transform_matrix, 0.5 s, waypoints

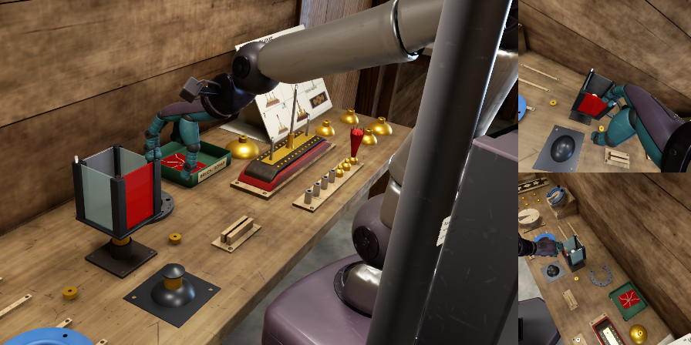R 409 157 243, 7 18 -98, 98 18 10, 63, tips 15 9 124, 23 87 126, 6 86 125, -10 40 66, -21 39 60. Camera -295 596 665, 65 -60 -46, -64 -76 8
matrix: -0.199 0.978 0.070 0.409 0.967 0.184 0.176 0.157 0.159 0.102 -0.982 0.243; gripper: 0.063; thumb: 0.015 0.009 0.124; index: 0.023 0.087 0.126; middle: 0.006 0.086 0.125; ring: -0.010 0.040 0.066; little: -0.021 0.039 0.060

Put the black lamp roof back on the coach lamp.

matrix: -0.166 0.985 -0.056 0.371 0.860 0.172 0.480 0.129 0.482 0.031 -0.875 0.157; gripper: 0.059; index: 0.023 0.084 0.126; middle: 0.006 0.085 0.125; ring: -0.010 0.040 0.067
